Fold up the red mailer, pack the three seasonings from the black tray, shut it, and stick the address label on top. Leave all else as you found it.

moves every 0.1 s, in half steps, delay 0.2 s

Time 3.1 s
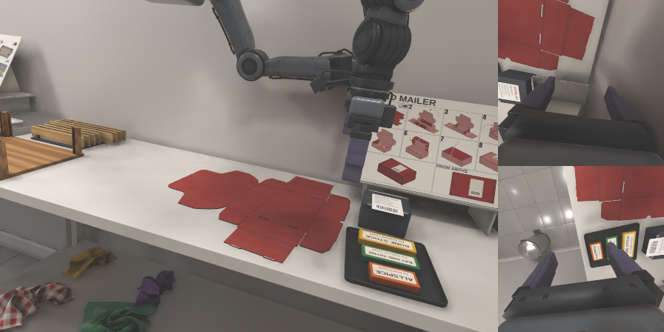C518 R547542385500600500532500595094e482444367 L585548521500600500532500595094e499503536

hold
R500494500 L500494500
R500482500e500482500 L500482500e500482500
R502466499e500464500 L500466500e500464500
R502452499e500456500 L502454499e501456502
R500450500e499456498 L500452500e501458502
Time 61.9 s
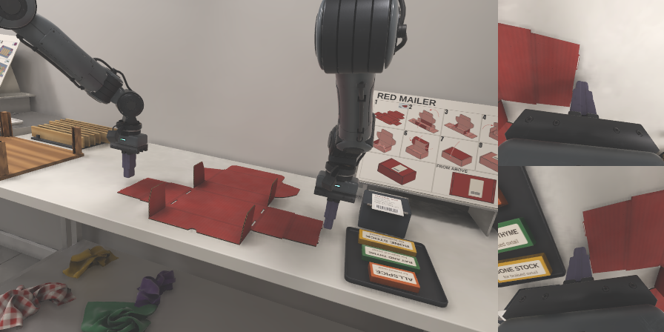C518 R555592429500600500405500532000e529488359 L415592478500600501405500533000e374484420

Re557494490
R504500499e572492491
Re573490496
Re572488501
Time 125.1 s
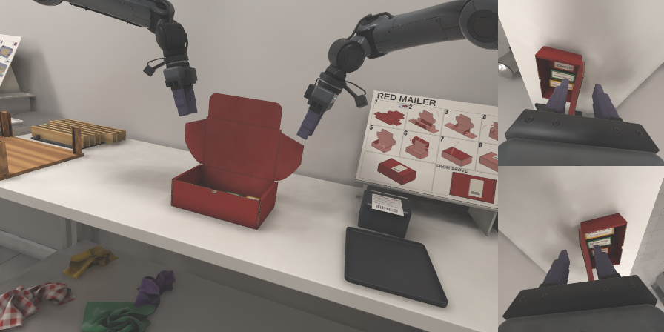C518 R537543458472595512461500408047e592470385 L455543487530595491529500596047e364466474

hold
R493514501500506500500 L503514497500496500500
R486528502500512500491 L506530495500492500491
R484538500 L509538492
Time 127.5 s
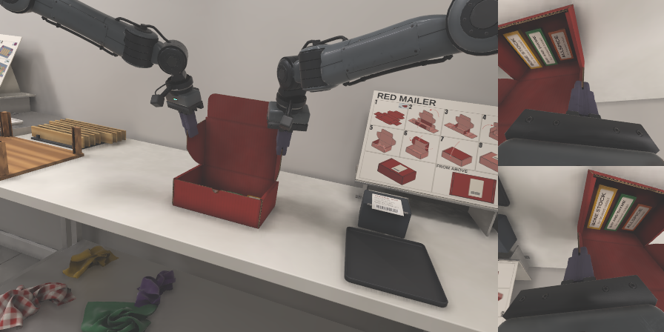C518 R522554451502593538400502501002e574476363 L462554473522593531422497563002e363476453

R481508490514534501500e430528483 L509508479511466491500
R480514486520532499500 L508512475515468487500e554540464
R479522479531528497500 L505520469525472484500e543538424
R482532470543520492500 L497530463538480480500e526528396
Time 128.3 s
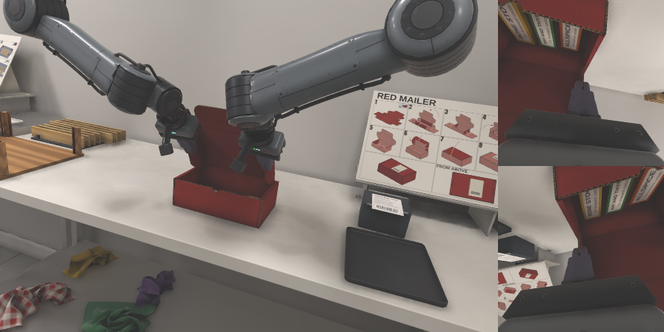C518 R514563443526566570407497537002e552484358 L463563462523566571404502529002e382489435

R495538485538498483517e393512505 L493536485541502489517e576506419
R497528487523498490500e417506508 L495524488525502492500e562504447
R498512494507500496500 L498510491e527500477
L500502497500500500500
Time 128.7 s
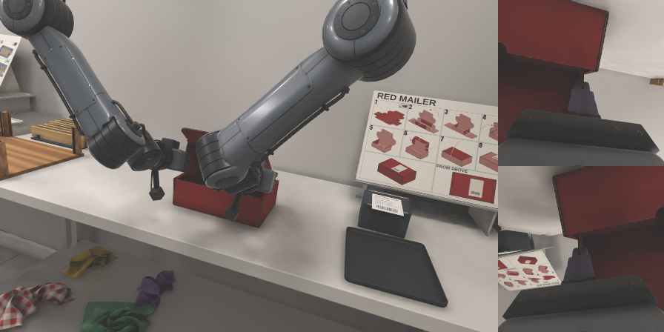C518 R513572439531536588406498534002e533488359 L461572458530536588405501532002e394491414

hold
L501500502500500500500
hold
R496498493 L498498494
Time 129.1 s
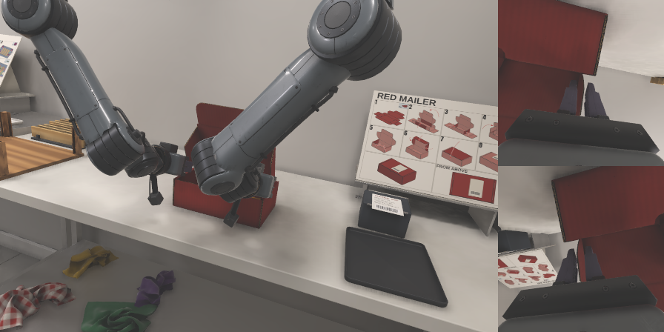C518 R513572439532534588406499534019e528488360 L461572457531535589405502532019e398491411

R493494482 L494494484
R488488468e489486472 L488488465e487488469
R484482453500500500540e485478461 L484484453500500500481e481480453
R478474437500496497540e490472451 L470480462490500503500e446474470
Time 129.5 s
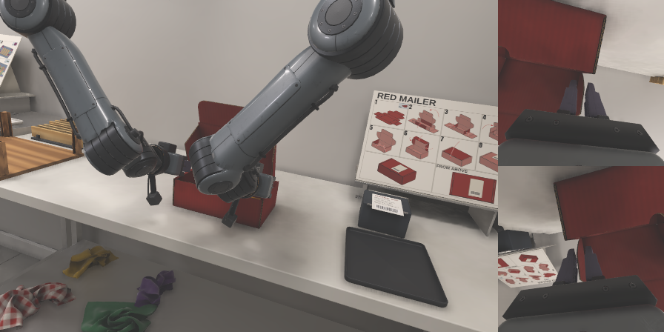C518 R512572436532534588406499534019e528487359 L460571455531534589405502532019e397490410

R473462428499490493540e499464440 L453478488475500511500e399468505
R470456441498480486540e523464446 L440482522462500514500e377460532
R477454467496468477532 L442488552452502518500e378454552
R486454493497458471500 L456492577445504518540
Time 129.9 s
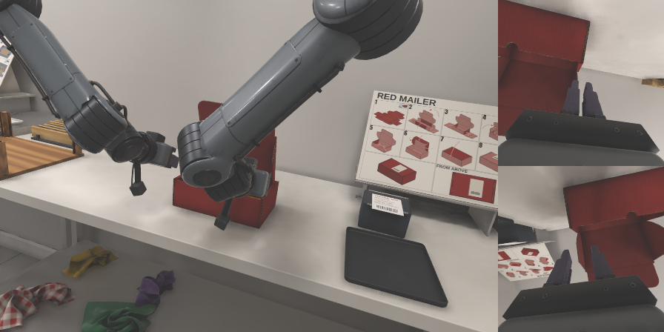C518 R506565422528534590404502529046e527481348 L452567449528548583405501532005e385485405

R490454506497454469500 L475498587442502518540
R490458506495456470500 L492504583446502517540
R491466502496464474500 L509508566455502515540e487500577
R491474502497470479500 L518510555462500514540e505510564
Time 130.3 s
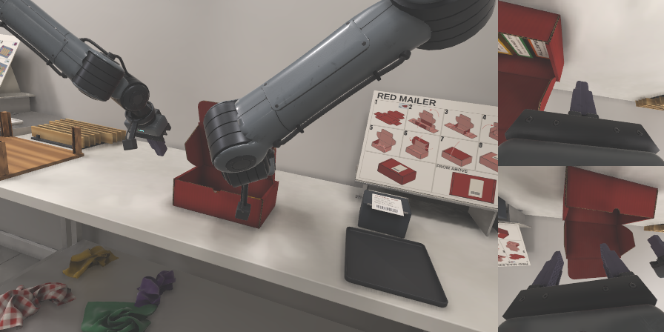C518 R503554421506534594403524498071e544476343 L443566466520580556406501533000e363476420

R493476501497472481500 L521512553466500513527e522520529
R494476502497472481500 L523512554466500513500e553536479
R494476500497474481500 L523512551465498512500e592554445
R496476501497474481500 L520512548465498512500e626564447
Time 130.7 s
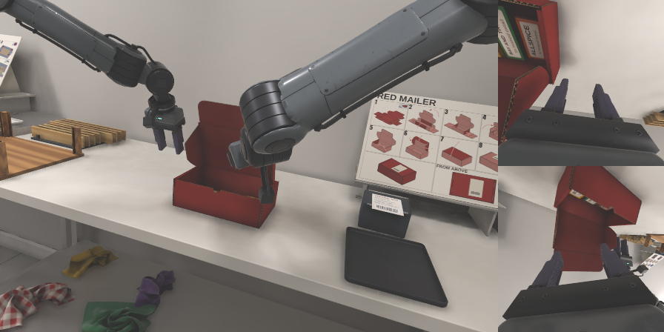C518 R501548421490537592412540475071e560473345 L447569479511594531406500534048e363478432

R493476501497472481500 L522512550464500513500
R494472502496468480500 L530512559459500514500
R493470501496466477500 L536514561455500515500
R496478501497474481500 L534508542467502510500
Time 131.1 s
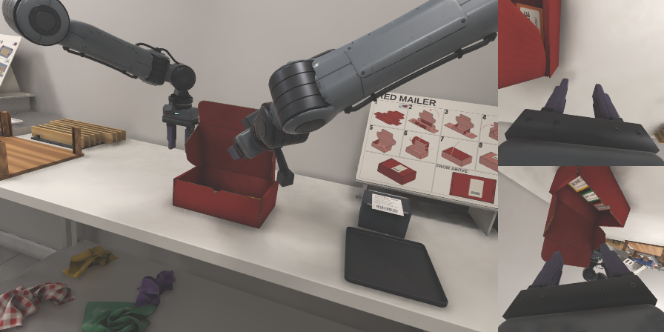C518 R499543421477542588426551456071e572469348 L451571490501600504406499533048e389491423

R496490501 L517500520485502505500
L498502501e510500521
R496492498499492496500 L521508503493500504540e521498537
R496476501497472481500 L567520514478500508540
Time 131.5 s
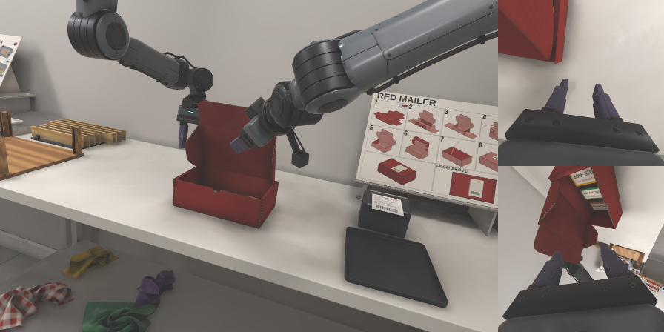C518 R499539421469546583439557445071e581464352 L456573497495599485406500534048e415496433

R496466514494460471500 L605530505475500508540
R493466538494458471500 L614532479485500505540
R486474551496466477500 L603534451494500502540
R490486556 L602532441500500500535
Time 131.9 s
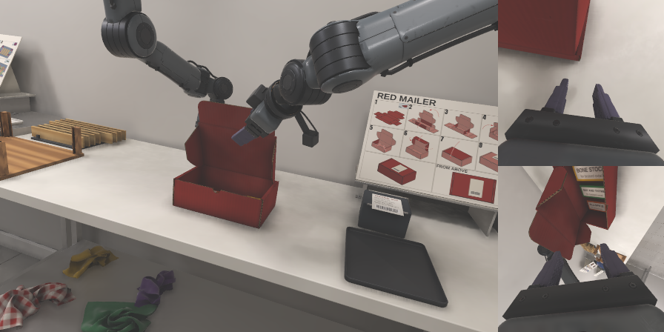C518 R498534423460555573462563432071e588460355 L472578498490595472406500534051e426494447

R495496546 L591524440
L561512442
R498500504 L532504457
L513500478
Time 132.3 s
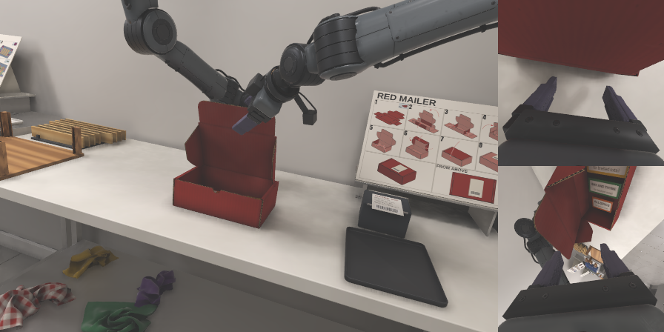C518 R496531434456558568474565428071e591461362 L493584485489595471406500534088e437491451

hold
hold
hold
hold
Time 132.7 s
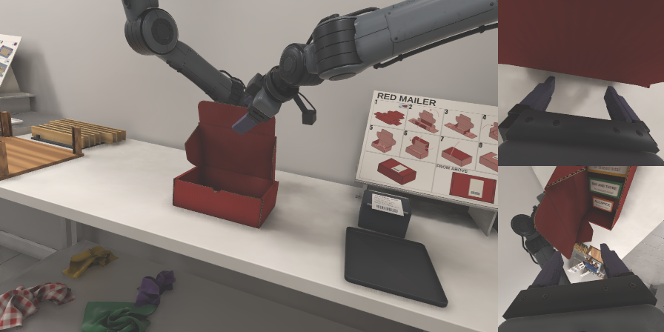C518 R496531434456558568474564428071e591461362 L495584481490595471406500534094e438491449

hold
R514478538480496507500
R527460572462496514495
R530462575465498512500 L504500505500498500500
R513480549474498507486 L500500500500496500500
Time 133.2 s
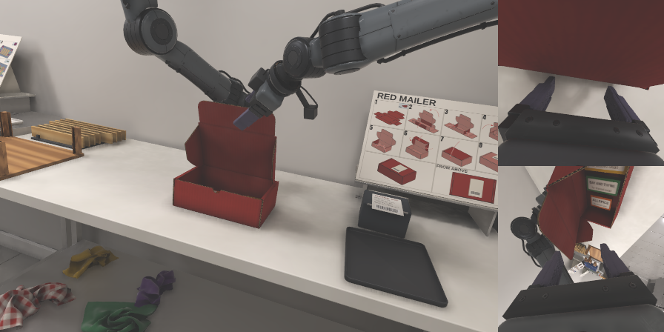C518 R497528439453563561472556422071e594459364 L495584481490595471406500534094e438491449

R501498528 L496502493
R491512521496500501467 L495500491
R482524518e487530522 L495500491
R478530524500500500480 L498500494
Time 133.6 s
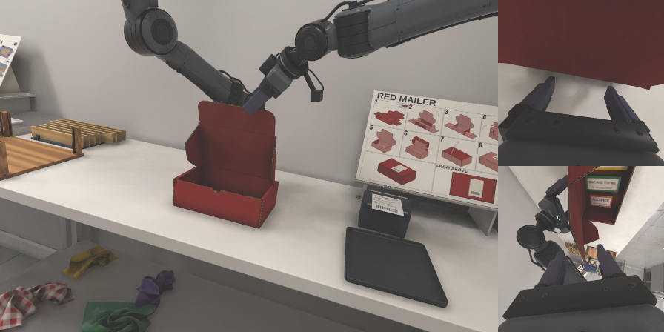C518 R500525449449570551471542414050e600456376 L495584481490595471405500532094e438491448

R480528523
R485520513500500500476
R492510507
hold
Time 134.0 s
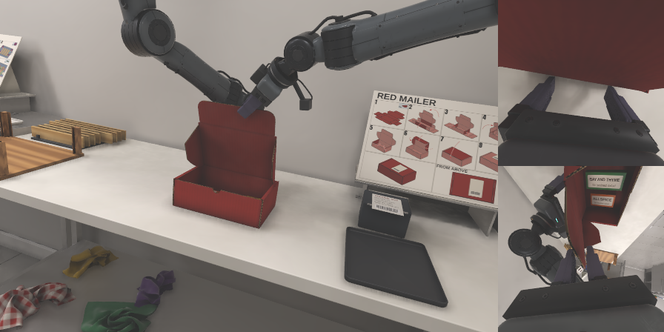C518 R495531454449570551471541414016e596463380 L495584479490595471405500532094e437492447

hold
R499508498503500500500 L498500501
R494512490519500494500
R490520479535500488500
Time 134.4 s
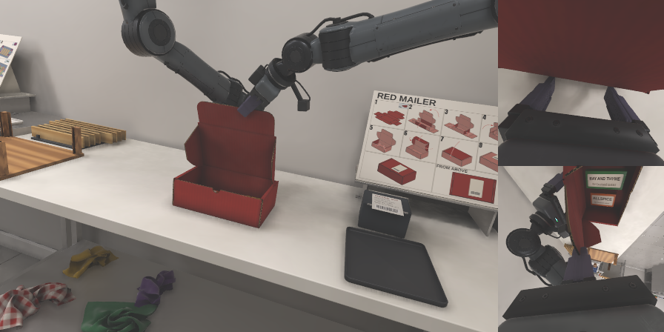C518 R495531454449570551471542414002e596465380 L495584479490595471405500532094e437492447

R488532468557500483500
R489540462574500476500
R489550462582502472500
R490554467582502472500
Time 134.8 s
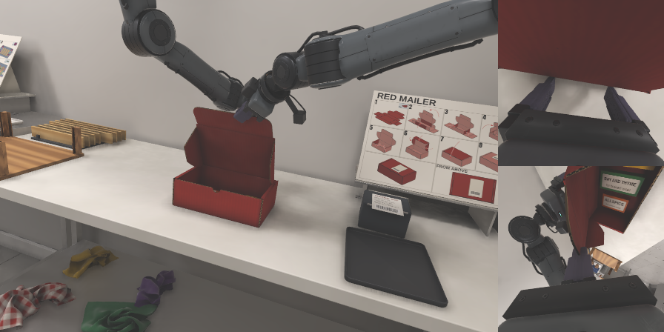C518 R493535448455554571477570433002e589468371 L495584480491595471405500532094e437492447

R491554471574502473500e391558477
R492550478566502475500e377550474
R493548480561502476500e364542477
R496548483554500480500e363538497
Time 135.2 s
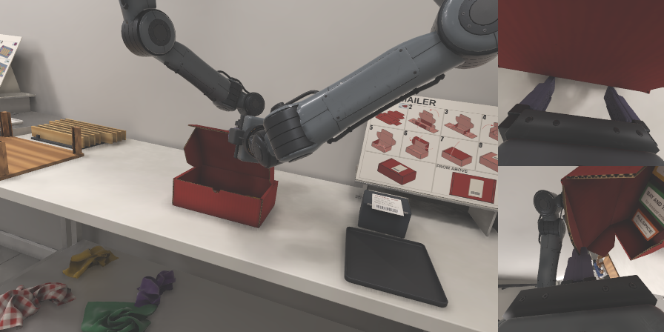C518 R491545443463508592495599489002e569480363 L495584480490595471405500532094e437492447

R497546487550500481500e365536524
R500536494547502484500e377532553
R503530500538502486500e402526576
R503520500526502491526
